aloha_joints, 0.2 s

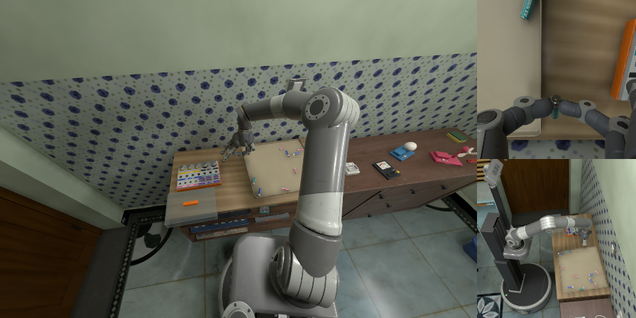R joints 12 47 41 92 -48 64 -84, 618 190 939, -5 6 -100, -25 97 7, 7, tips 0 -17 158, 30 106 171, 0 13 160, -30 106 170. Torso joints 789. Base. Camera 15 163 1652, 62 4 -78, 7 -100 0
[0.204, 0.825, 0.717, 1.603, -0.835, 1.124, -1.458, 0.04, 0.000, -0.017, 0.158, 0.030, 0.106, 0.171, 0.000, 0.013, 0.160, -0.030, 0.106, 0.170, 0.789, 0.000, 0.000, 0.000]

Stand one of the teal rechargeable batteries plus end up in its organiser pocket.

[0.127, 0.843, 0.696, 1.535, -0.803, 1.263, -1.389, 0.00, 0.000, -0.014, 0.157, 0.030, 0.106, 0.171, 0.000, 0.009, 0.158, -0.030, 0.105, 0.171, 0.789, 0.000, 0.000, 0.000]
